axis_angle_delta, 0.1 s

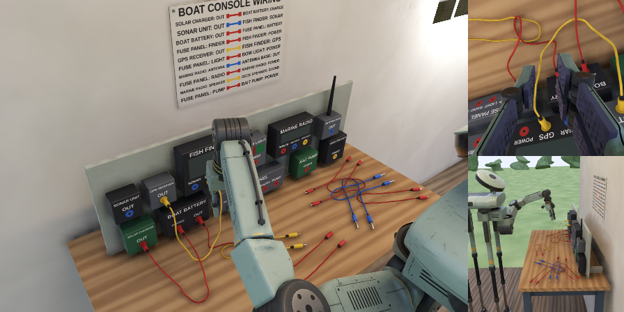R 636 215 227, 22 -5 -97, 37 93 3, 23. Base. Camera 52 596 853, 67 -48 -56, -58 -82 1

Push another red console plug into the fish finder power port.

position: -1.9 -5.8 -1.3; rotation: 0.03 0.04 -1.00 11.0
base: 0.0 0.0 0.0
